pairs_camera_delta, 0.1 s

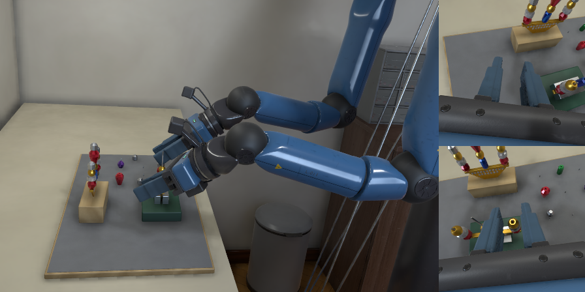R -135 20 999, -85 53 4, -19 -37 91, 28. L -142 83 844, -84 39 37, 24 -32 91, 28. Camera 514, 9 -93 -36

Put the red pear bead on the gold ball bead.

R: position x=+3 y=-2 z=+0 rotation rx=+0.0 ry=-0.1 rz=+0.0
